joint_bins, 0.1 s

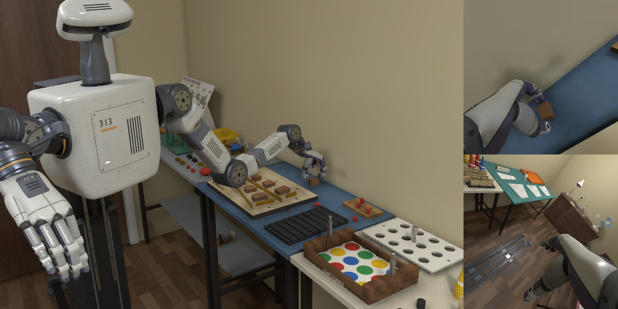R joints 35 80 -6 126 -103 89 -143, 444 -368 369, 0 0 -100, 100 0 0, 96, tips 15 -12 123, 21 106 124, 4 106 125, -13 107 122, -28 104 102. L joints 9 31 83 73 7 -69 -20, 200 817 30, 0 -1 -100, -41 -91 1, 46, tips 15 -16 124, 23 -77 125, 7 -77 125, -10 -40 66, -21 -39 60. Torso joints 727. Base. Camera 1075 -665 751, -62 71 -34, 76 65 -5

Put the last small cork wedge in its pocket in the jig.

128 128 128 128 128 128 128 255 128 128 128 128 128 128 128 128 128 128 128 128 128 128 128 128 128 128 127 128 129 128 121 128 128 128 128 128 128 128 128 128 128 128 128 128 128 128 128 128 128 128
